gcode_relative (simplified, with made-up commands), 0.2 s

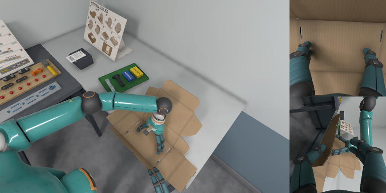R 358 -135 77, 36 92 -14, 6 12 99, 61, tips 0 -40 146, 12 38 147, -12 38 146. L 474 -6 18, -33 -2 -94, 1 100 -2, 126, tips 0 76 145, 12 -74 147, -12 -76 146. Base. Camera 240 -182 759, 45 41 -80, 70 -72 2

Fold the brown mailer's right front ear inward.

T1 G91 G1 X-0.3 Y-18.0 Z-7.7 A0.7 B-0.1 C-0.1 S61.1
T2 G91 G1 X0.0 Y0.0 Z0.0 A0.0 B0.0 C0.0 S118.8
